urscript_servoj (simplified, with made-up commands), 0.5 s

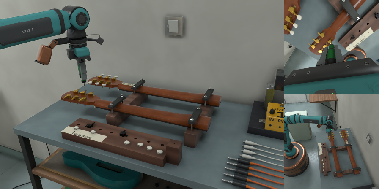R joints 20 10 77 0 92 -161, 723 -233 195, 0 1 -100, -62 -78 -1, 20. Base. Camera -72 -845 555, 83 37 -42, 39 -92 -4
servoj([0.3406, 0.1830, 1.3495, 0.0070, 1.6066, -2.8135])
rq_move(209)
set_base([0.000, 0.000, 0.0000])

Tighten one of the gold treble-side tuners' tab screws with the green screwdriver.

servoj([0.3421, 0.1817, 1.3619, 0.0068, 1.5958, -2.8145])
rq_move(254)
set_base([0.000, 0.000, 0.0001])
